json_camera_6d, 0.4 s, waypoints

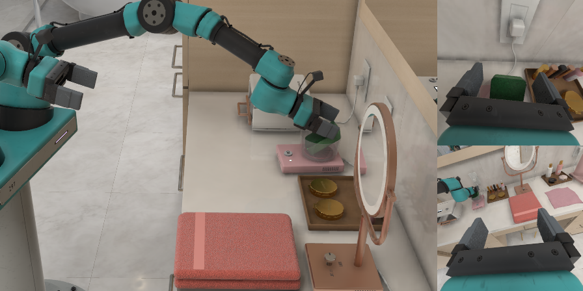R -284 -118 1339, 95 31 5, -12 50 -86, 94. L 306 -61 1711, 91 40 7, -15 48 -86, 94. Camera 917, 2 -87 -50
{"right": {"position": [-0.284, -0.118, 1.339], "rotation": [0.289, -0.811, -0.509, -0.119, 0.497, -0.859], "gripper": 0.094}, "left": {"position": [0.306, -0.061, 1.711], "rotation": [0.381, -0.775, -0.504, -0.153, 0.485, -0.861], "gripper": 0.094}}

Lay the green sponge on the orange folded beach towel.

{"right": {"position": [-0.284, -0.118, 1.339], "rotation": [0.289, -0.811, -0.509, -0.119, 0.497, -0.859], "gripper": 0.094}, "left": {"position": [0.309, -0.055, 1.715], "rotation": [0.379, -0.775, -0.505, -0.153, 0.486, -0.861], "gripper": 0.094}}
